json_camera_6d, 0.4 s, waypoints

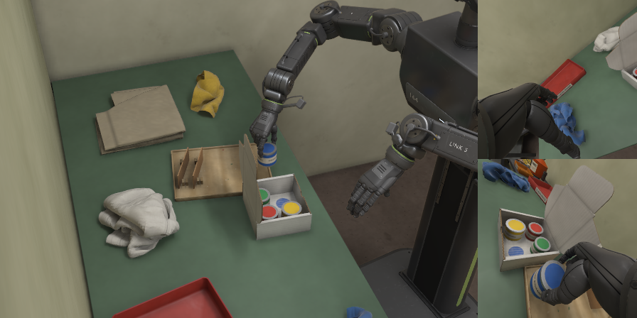R 83 -29 1903, 8 77 63, -59 54 -59, 33, tips 13 8 105, 13 70 105, 6 37 55, -8 34 50, -18 34 44. L 295 94 1465, 1 74 67, 89 -31 34, 81, tips 13 10 103, 18 -89 104, 3 -90 105, -11 -90 102, -24 -88 86. Base. Camera 1371, 0 -74 -67
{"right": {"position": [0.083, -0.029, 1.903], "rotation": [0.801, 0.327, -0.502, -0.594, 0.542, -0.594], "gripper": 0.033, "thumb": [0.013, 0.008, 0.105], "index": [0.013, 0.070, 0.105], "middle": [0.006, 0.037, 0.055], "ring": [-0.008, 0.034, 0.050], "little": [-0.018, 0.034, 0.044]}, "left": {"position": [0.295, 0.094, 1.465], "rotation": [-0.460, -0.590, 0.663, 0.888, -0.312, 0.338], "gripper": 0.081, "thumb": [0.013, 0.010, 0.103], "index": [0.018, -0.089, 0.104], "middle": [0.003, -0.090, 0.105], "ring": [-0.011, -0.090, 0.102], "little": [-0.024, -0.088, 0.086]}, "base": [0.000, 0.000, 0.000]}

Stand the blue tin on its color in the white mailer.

{"right": {"position": [0.127, 0.030, 1.826], "rotation": [0.840, 0.284, -0.462, -0.537, 0.562, -0.630], "gripper": 0.018, "thumb": [0.014, 0.031, 0.102], "index": [0.015, 0.047, 0.101], "middle": [0.006, 0.037, 0.053], "ring": [-0.008, 0.034, 0.049], "little": [-0.018, 0.034, 0.044]}, "left": {"position": [0.295, 0.094, 1.464], "rotation": [-0.460, -0.591, 0.663, 0.888, -0.311, 0.339], "gripper": 0.081, "thumb": [0.013, 0.010, 0.103], "index": [0.018, -0.089, 0.104], "middle": [0.003, -0.090, 0.105], "ring": [-0.011, -0.090, 0.102], "little": [-0.024, -0.088, 0.086]}, "base": [0.000, 0.000, 0.000]}
